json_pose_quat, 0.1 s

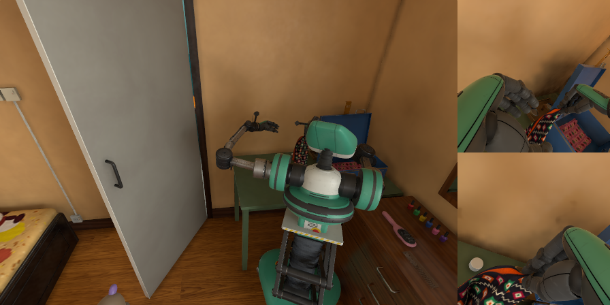R 637 117 268, 20 2 -98, 96 17 20, 0, tips 15 39 125, 22 51 126, 4 49 126, -12 47 122, -28 49 109. L 509 310 350, 11 -93 -34, -99 -12 0, 50, tips 15 -14 124, 21 -79 125, 4 -79 125, -13 -80 122, -27 -82 109. Base. Camera -916 87 1080, 78 32 -54, 36 -93 -3
{"right": {"position": [0.637, 0.117, 0.268], "rotation": [0.071, 0.639, 0.762, 0.074], "gripper": 0.000, "thumb": [0.015, 0.039, 0.125], "index": [0.022, 0.051, 0.126], "middle": [0.004, 0.049, 0.126], "ring": [-0.012, 0.047, 0.122], "little": [-0.028, 0.049, 0.109]}, "left": {"position": [0.509, 0.310, 0.350], "rotation": [0.382, 0.613, -0.543, 0.427], "gripper": 0.050, "thumb": [0.015, -0.014, 0.124], "index": [0.021, -0.079, 0.125], "middle": [0.004, -0.079, 0.125], "ring": [-0.013, -0.080, 0.122], "little": [-0.027, -0.082, 0.109]}, "base": [0.000, 0.000, 0.000]}

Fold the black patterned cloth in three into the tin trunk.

{"right": {"position": [0.626, 0.120, 0.317], "rotation": [0.091, 0.637, 0.759, 0.098], "thumb": [0.018, 0.066, 0.114], "index": [0.020, 0.037, 0.120], "middle": [0.005, 0.040, 0.122]}, "left": {"thumb": [0.015, -0.014, 0.125], "index": [0.021, -0.079, 0.126], "little": [-0.027, -0.082, 0.110]}}
